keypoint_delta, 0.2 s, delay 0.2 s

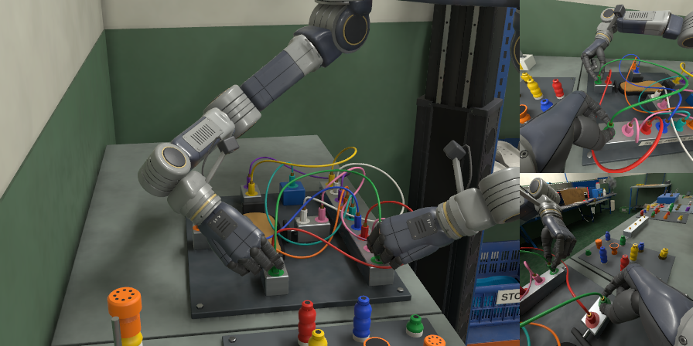R 22 521 887, 55 77 32, 47 3 -88, 0, tips 10 35 124, 16 56 125, 7 45 63, -11 43 56, -22 42 50. L 206 515 922, -22 75 62, 95 2 31, 0, tips 15 -37 123, 16 -59 125, 6 -45 63, -10 -43 56, -22 -42 51. Base. Camera 593, 0 38 93, 100 0 0

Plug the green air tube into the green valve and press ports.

R500508501503500497499500504t509533485i506470483m500500500r500500500l500500500 L500506500501501500501501500t504471485i506529485m500500500r500501501l500500500 B500500500
